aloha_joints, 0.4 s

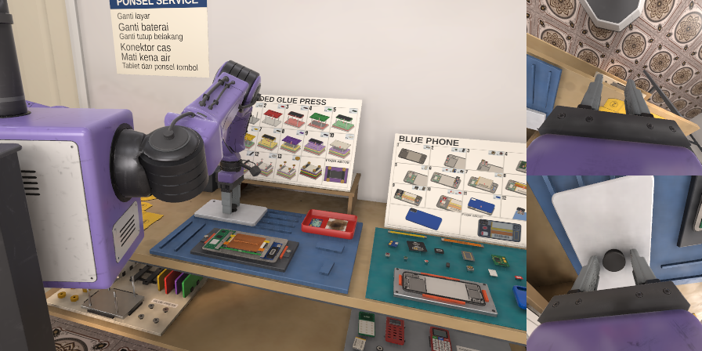R joints 116 17 17 69 135 60 103, 609 -277 45, 0 1 -100, -95 30 0, 56. L joints 113 37 70 132 75 88 -115, 327 72 141, 0 0 -100, 0 100 0, 40. Torso joints 772. Camera -515 -399 527, 95 2 -32, 2 -100 1
[1.979, 0.638, 1.227, 2.307, 1.310, 1.530, -2.002, 0.43, 2.017, 0.295, 0.300, 1.209, 2.354, 1.046, 1.796, 0.59, 0.772]

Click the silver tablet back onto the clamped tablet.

[1.979, 0.637, 1.227, 2.307, 1.310, 1.530, -2.002, 0.43, 2.015, 0.295, 0.301, 1.206, 2.354, 1.047, 1.801, 0.28, 0.772]
